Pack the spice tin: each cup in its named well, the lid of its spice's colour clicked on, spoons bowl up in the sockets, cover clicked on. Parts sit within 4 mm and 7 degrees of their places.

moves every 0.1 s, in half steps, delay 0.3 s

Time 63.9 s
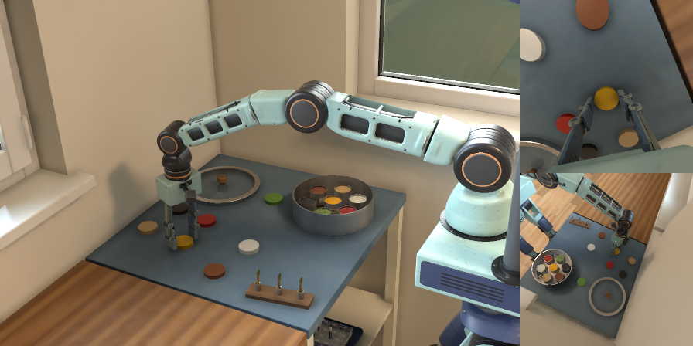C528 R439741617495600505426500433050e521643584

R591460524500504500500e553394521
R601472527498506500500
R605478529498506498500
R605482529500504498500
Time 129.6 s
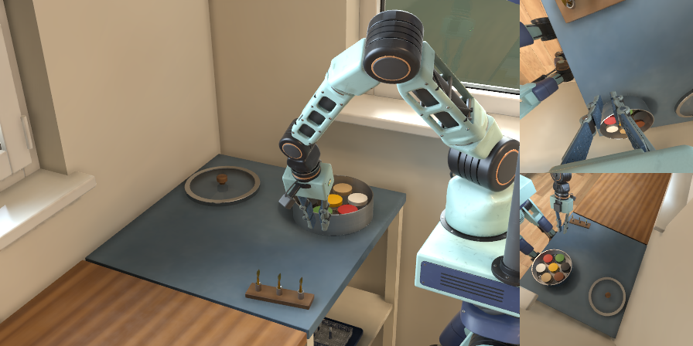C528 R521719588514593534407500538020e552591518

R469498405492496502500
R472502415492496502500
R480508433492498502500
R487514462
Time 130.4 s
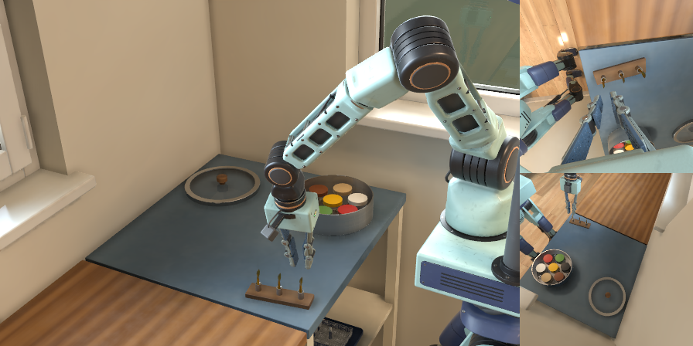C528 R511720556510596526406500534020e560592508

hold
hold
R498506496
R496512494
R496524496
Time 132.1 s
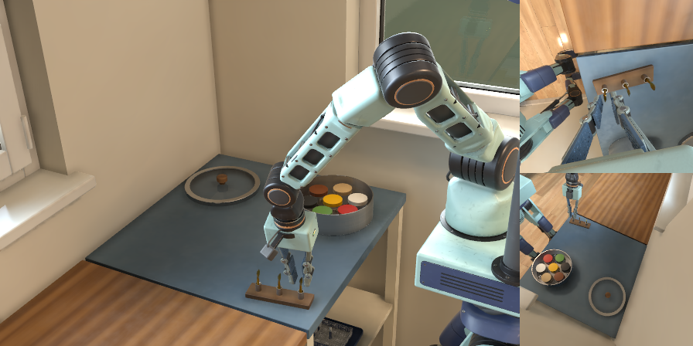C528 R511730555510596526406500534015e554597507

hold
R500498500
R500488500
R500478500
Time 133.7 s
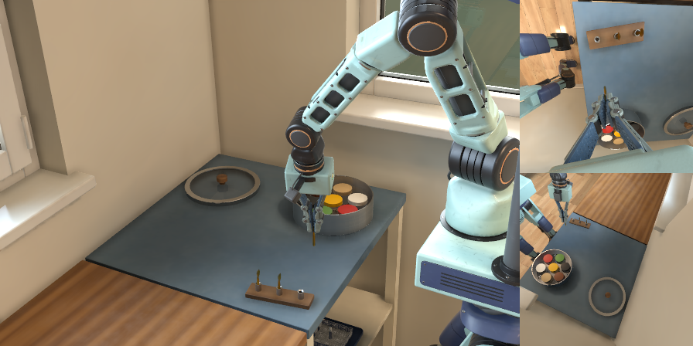C528 R522711585505596526402499521003e565580529

R537478599500488500500
R535488595500488500500
R534518587502488500500
R526548573502490500500
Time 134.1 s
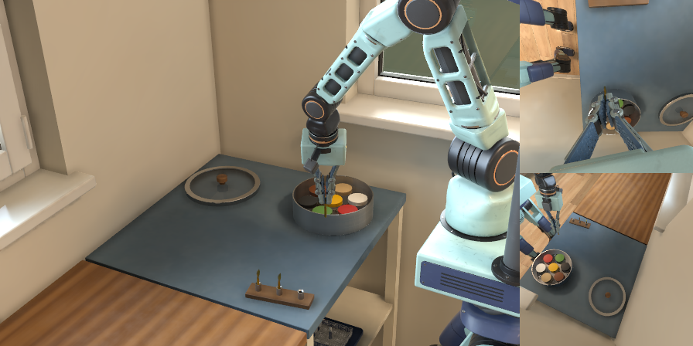C528 R531705609502596527401499511003e569576542

R515564544502490500500
R508564518502492500500
R502546502
R500528498500498500500
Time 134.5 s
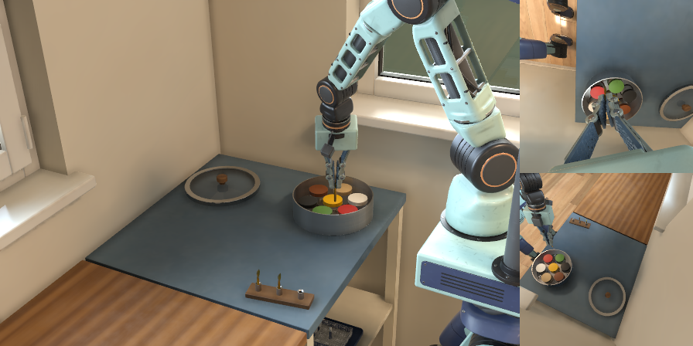C528 R536711624501596527400500504003e562579555

R500512498
hold
R500500498
hold
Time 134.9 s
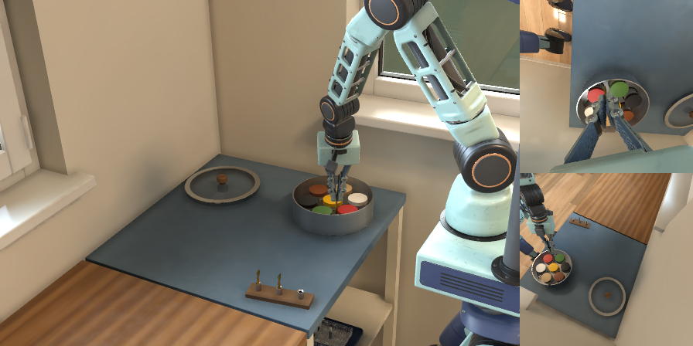C528 R537720625500596528400500501003e557582559

hold
hold
R500524498502500500500
R498546496504500500500
R498542498504500500500
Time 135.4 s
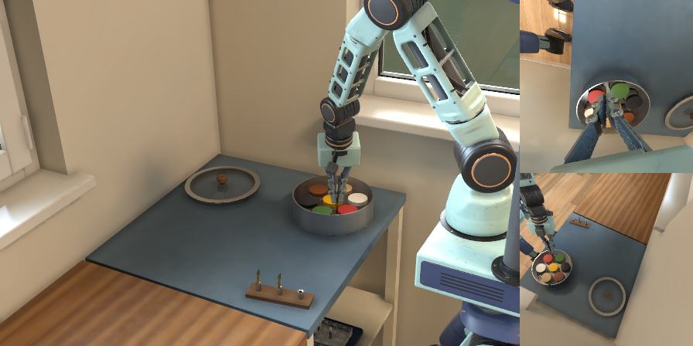C528 R537720625500596528400500501003e557582559

R500524498502500500500
R500518498
R500518500
R500514500
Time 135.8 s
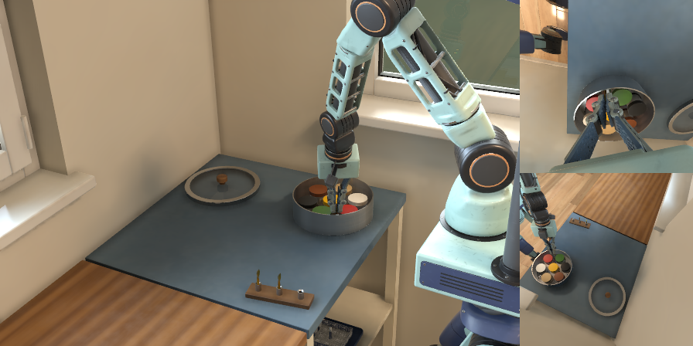C528 R537728625500595530400500501003e552586562

R500508500
hold
hold
hold
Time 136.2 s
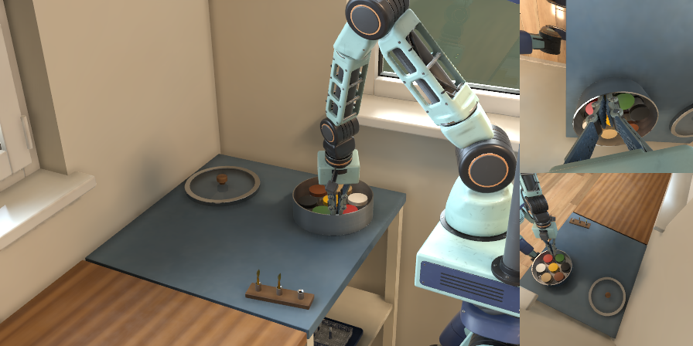C528 R537731625500595530400500501003e550587564

hold
hold
R498500498
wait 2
R500500498500500500510
R500500498500500500506
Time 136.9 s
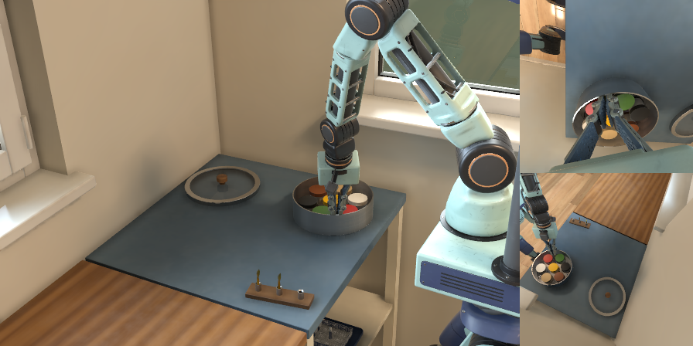C528 R537731625500595531400500501003e549588563

hold
hold
R500490500
R500472500
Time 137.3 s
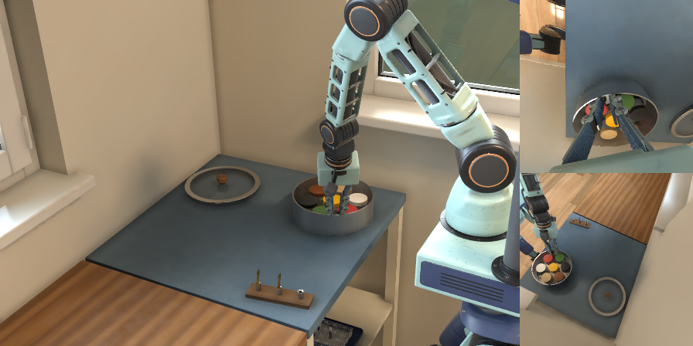C528 R537731624500595531400500501012e549588563

R500460500
R500456500
R490460486496502500508
R473466457492508500500
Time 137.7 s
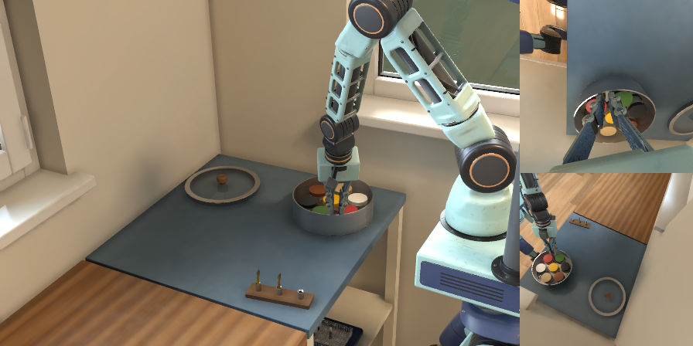C528 R537726624500595531400500501012e553585560

R460476433490512500500
R450490419490512500500
R448496413488512502500
R448498413488514502500
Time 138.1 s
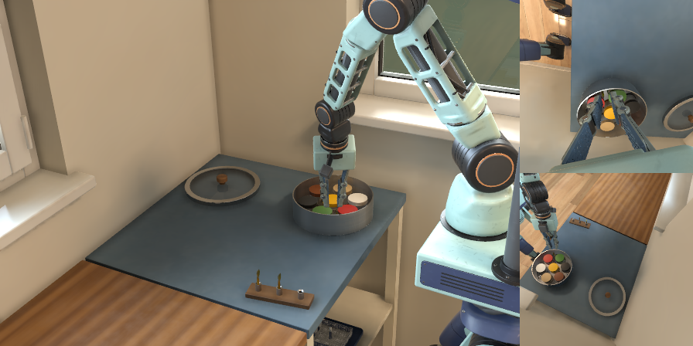C528 R531719616501597526400500506020e557582551

R446500411488514502500
R446500411486514502500
R448500413486514504500
R446500413486512504500
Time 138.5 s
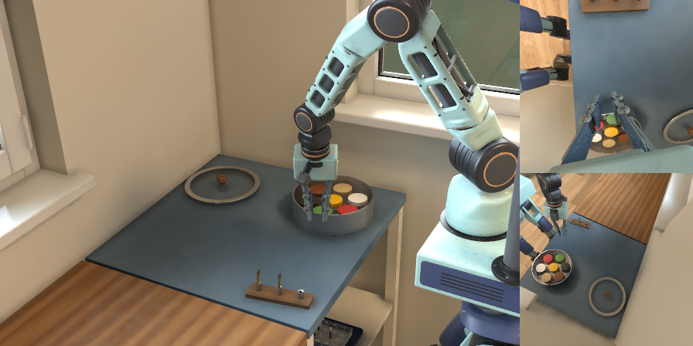C528 R520718596502598517401500516020e556583541

R446500411488512504500e495508470
R448500415488512504500e495510472
R452504421488512506500e493510478
R460510433488510504500
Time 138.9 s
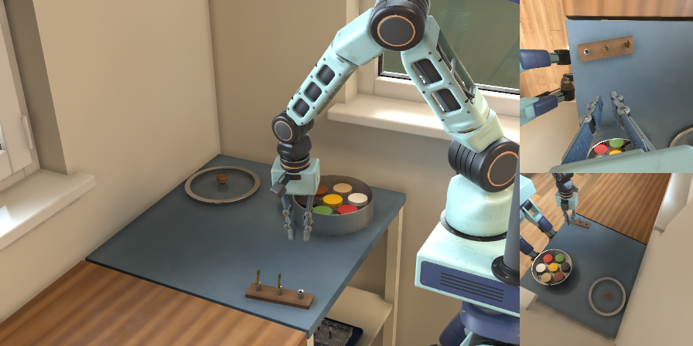C528 R509718577502600508403500525020e555584535

R473512455492508504500
R487516476
R496514492
hold
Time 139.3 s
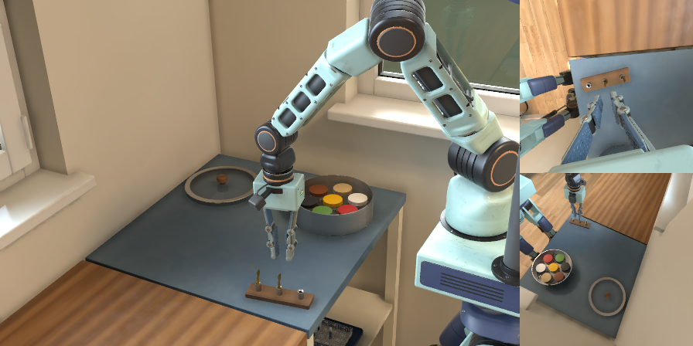C528 R500720562500600500406500533020e553587530

hold
hold
hold
hold
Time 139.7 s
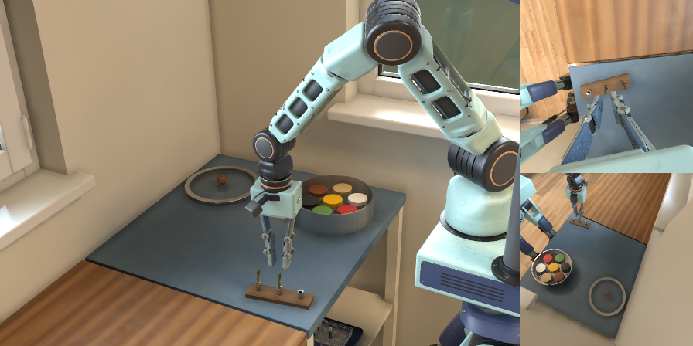C528 R500721561499600500406499533020e552587530

R500518502
R500536502
R500540502
R500530500
R500516500
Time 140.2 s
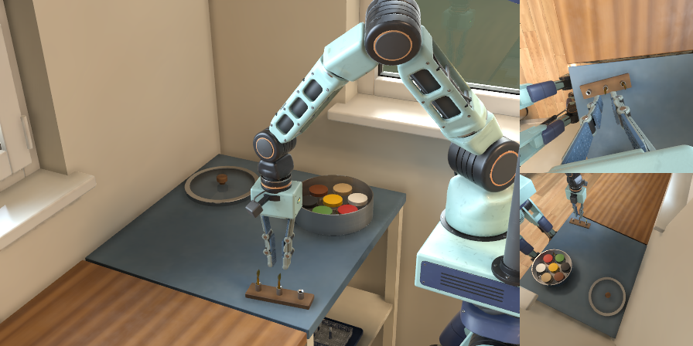C528 R500724561499600500406499533020e549589531

R500508500
hold
hold
R500500500500500500480
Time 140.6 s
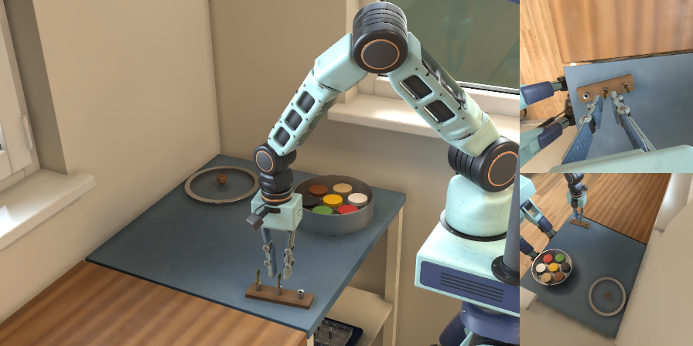C528 R500730561499600500406499533020e546591531

hold
hold
hold
hold
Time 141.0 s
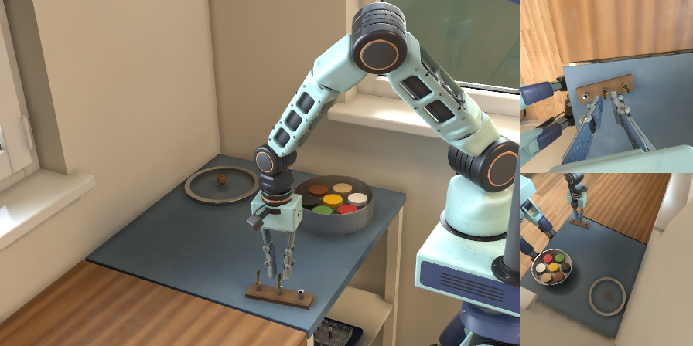C528 R500730561499600500406499533014e546591531

hold
R500498500
R500488500
R500478500
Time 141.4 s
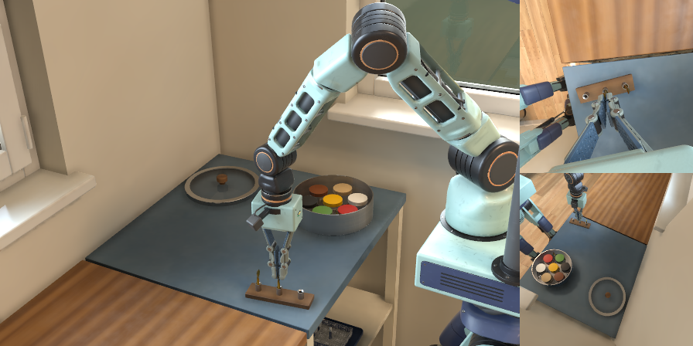C528 R500730561499600500406499533003e546592531

R500466500
R502460504500502500500
R509460534500512500500
R516466568500524498500
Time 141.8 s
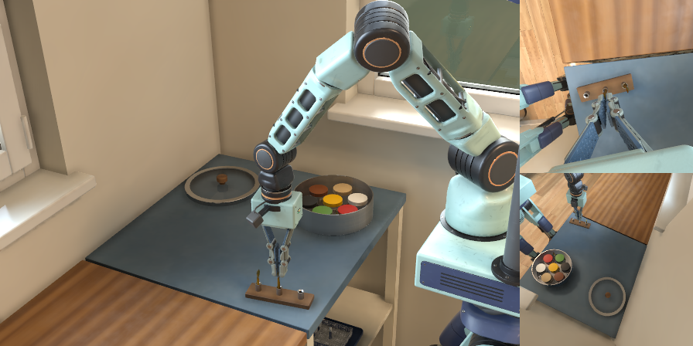C528 R500726562499600500406499533003e549589531

R520476593498532498500
R521484605500534500500
R523490609502534500500
R523490609502536500500
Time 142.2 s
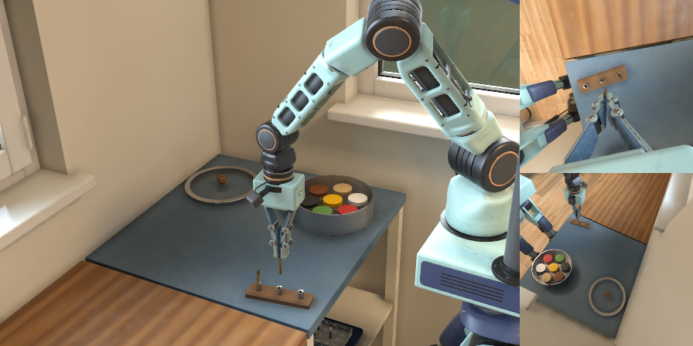C528 R502718571499600500410500545003e552586536

R523490609502536500500
R523492607500534500500e473518541
R523490609500534500500
R521490609502536500500
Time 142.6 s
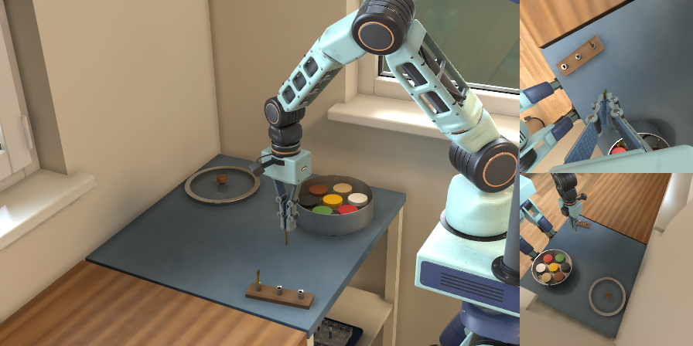C528 R507716595499600500426500567003e548588546

R521490607502536500500
R523490609502536500500
R523492611502534500500
R523492607502534500500
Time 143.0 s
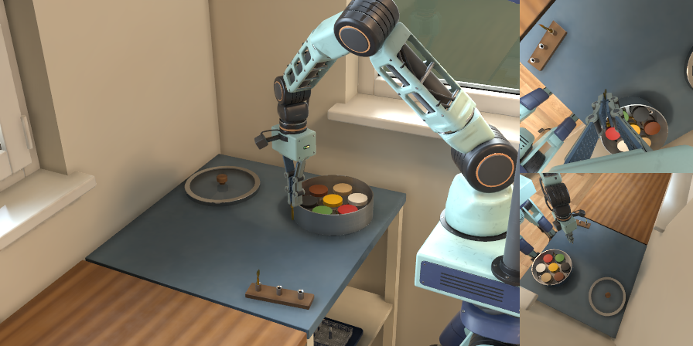C528 R511714619499600500446500584003e542593557

R521500605500534500500
R521510603500534500500
R514530574502528500500
R509544542502522500500
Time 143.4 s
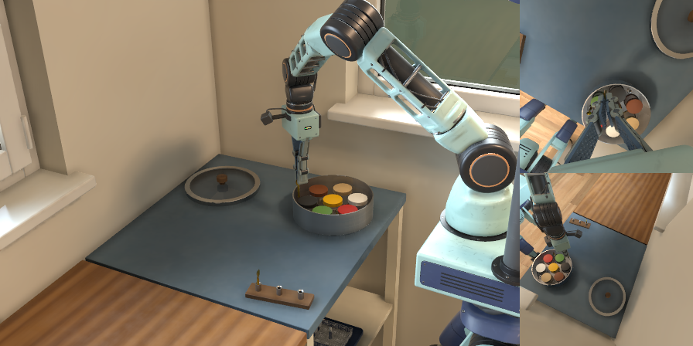C528 R516712643500600500470500595003e537601571

R504542518504514500500e484530516
R502530506502508502500e488518504
R500512498e496506500
hold
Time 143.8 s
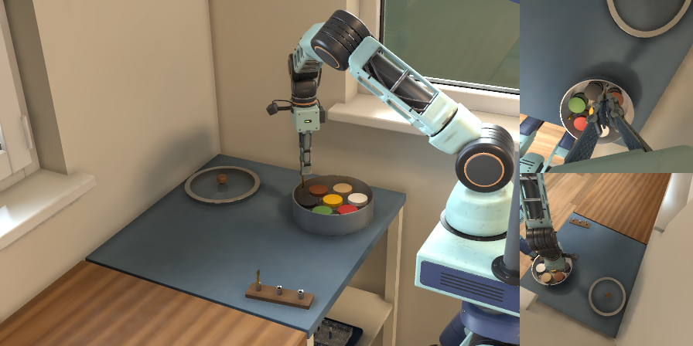C528 R519719657500600500489500599003e534610581

hold
hold
hold
R498518500500500498500
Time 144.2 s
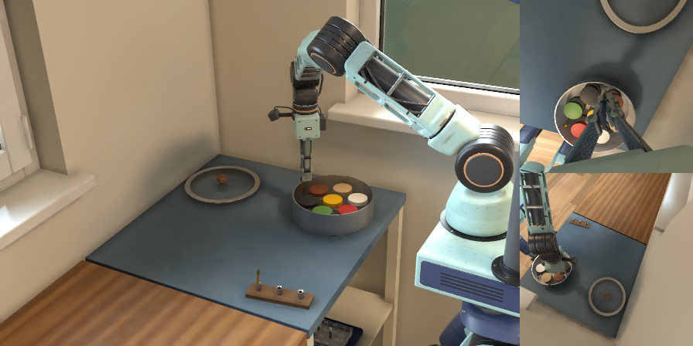C528 R519721657499600500491499600003e533610581

R498536500498500496500
R498536500
R500522500
R500514500
R500516500
